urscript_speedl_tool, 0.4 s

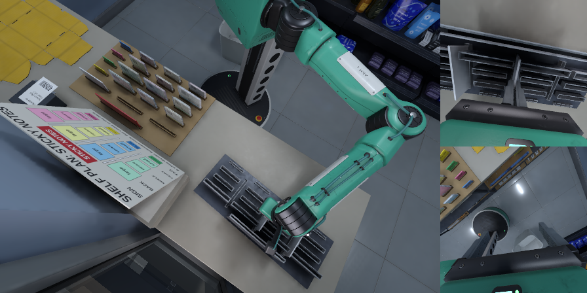R -343 455 998, 0 100 0, -51 0 86, 110. L 217 713 0, 0 100 0, -77 0 64, 3. Base. Camera 795, 7 94 32, 100 -8 0

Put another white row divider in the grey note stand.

speedl(in_tool([0.000, 0.000, 0.000, 0.00, 0.00, 0.00]), a=5) # right
rq_move(0) # right
speedl(in_tool([0.000, 0.000, 0.026, 0.00, 0.00, 0.00]), a=5) # left
rq_move(255) # left
set_base([0.000, 0.000, 0.000])
